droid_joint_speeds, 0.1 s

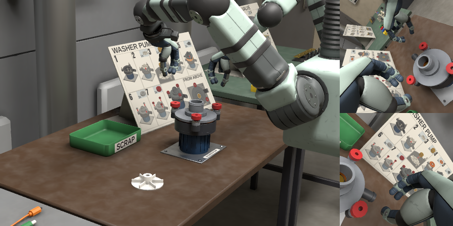R joints 156 9 63 129 66 -16 38, 401 -74 201, 1 -1 -100, 95 -32 1, 24, tips 13 23 103, 19 59 104, 5 59 104, -8 34 54. L joints 148 26 35 93 6 -57 -76, 478 93 253, 0 0 -100, -4 100 0, 24, tips 13 -22 103, 19 -59 105, 5 -60 104, -9 -34 54. Torso joints 657. Base. Camera -331 1405 643, 49 -81 -32, -85 -53 3

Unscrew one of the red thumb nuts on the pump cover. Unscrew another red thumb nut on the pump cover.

[-0.15, -0.08, -0.05, 0.10, -0.06, 0.17, 0.27, 0.54, 0.000, 0.000, 0.000, 0.000, 0.000, 0.000, 0.000, 0.000, 0.000, 0.000, 0.000, 0.000, -0.28, -0.40, -0.09, -0.30, -0.64, -1.02, -1.06, 0.56, 0.000, 0.000, 0.000, 0.000, 0.000, 0.000, 0.000, 0.000, 0.000, 0.000, 0.000, 0.000, 0.001, 0.000, 0.000, 0.00]
